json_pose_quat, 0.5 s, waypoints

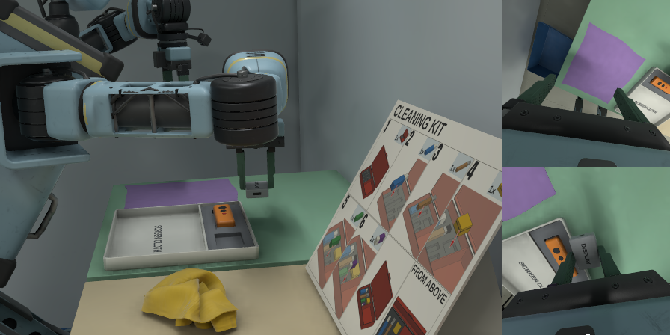R 459 -196 79, 0 1 -100, 93 -38 0, 43. L 409 141 210, 0 0 -100, 0 -100 0, 110. Base. Camera -57 -1424 412, 37 90 -22, 92 -39 -4
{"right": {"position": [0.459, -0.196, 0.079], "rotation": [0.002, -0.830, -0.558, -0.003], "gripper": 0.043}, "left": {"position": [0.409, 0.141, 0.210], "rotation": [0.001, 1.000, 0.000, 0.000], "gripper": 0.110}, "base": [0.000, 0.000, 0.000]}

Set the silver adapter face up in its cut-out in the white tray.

{"right": {"position": [0.378, -0.289, 0.078], "rotation": [0.005, -0.807, -0.591, 0.000], "gripper": 0.038}}
